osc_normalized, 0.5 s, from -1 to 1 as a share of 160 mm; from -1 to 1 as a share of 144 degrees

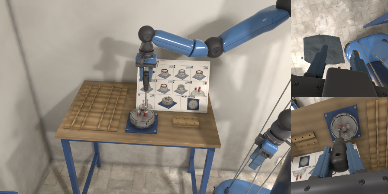R 700 -186 297, 0 0 -100, 98 -17 0, 31. L 286 215 144, 34 0 -94, -45 -88 -16, 50. Base. Camera 748 906 920, -3 -83 -56, -100 4 1

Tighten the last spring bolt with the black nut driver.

[-0.033, -0.015, 0.004, 0.000, 0.002, 0.431, 0.54, 0.000, 0.000, 0.000, 0.000, 0.000, 0.000, -0.06, 0.000, 0.000, 0.000]
